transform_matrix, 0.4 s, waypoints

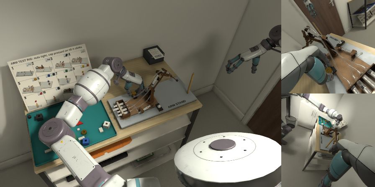R 805 -449 222, 0 1 -100, 9 100 1, 119, tips 21 -14 152, 30 130 154, 6 130 155. L 821 162 60, 0 1 -100, -15 99 1, 22, tips 24 -34 154, 33 -78 154, 8 -76 153. Base. Camera -36 240 1015, 66 -9 -75, -10 -99 4
right matrix: -0.996 0.089 0.001 0.805 0.089 0.996 0.007 -0.449 0.000 0.007 -1.000 0.222; gripper: 0.119; thumb: 0.021 -0.014 0.152; index: 0.030 0.130 0.154; middle: 0.006 0.130 0.155
left matrix: -0.989 -0.149 -0.003 0.821 -0.149 0.989 0.010 0.162 0.002 0.011 -1.000 0.060; gripper: 0.022; thumb: 0.024 -0.034 0.154; index: 0.033 -0.078 0.154; middle: 0.008 -0.076 0.153
base: 0.000 0.000 0.000

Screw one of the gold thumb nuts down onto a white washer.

right matrix: -0.996 0.089 0.002 0.805 0.089 0.996 0.007 -0.449 -0.001 0.007 -1.000 0.222
left matrix: -0.701 -0.713 -0.001 0.820 -0.713 0.701 0.000 0.161 0.000 0.001 -1.000 0.061; thumb: 0.024 -0.036 0.153; index: 0.033 -0.080 0.154; middle: 0.008 -0.078 0.153
